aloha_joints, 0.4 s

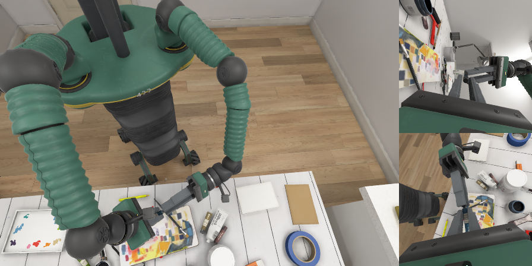R joints 0 52 -8 72 32 65 64, 598 -138 920, -3 39 -92, 100 9 0, 15. L joints 12 86 30 64 69 69 111, 595 -103 908, 7 -100 1, -25 -1 97, 21. Torso joints 636. Base. Camera 697 -71 1590, -37 25 -89, 50 87 3
[0.215, 1.504, 0.517, 1.125, 1.209, 1.197, 1.931, 0.19, -0.005, 0.902, -0.141, 1.249, 0.566, 1.133, 1.114, 0.14, 0.636, 0.000, 0.000, 0.000]

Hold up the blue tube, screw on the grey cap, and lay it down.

[0.214, 1.502, 0.514, 1.128, 1.212, 1.196, 1.979, 0.15, -0.005, 0.902, -0.141, 1.250, 0.566, 1.133, 1.114, 0.12, 0.636, 0.000, 0.000, 0.000]
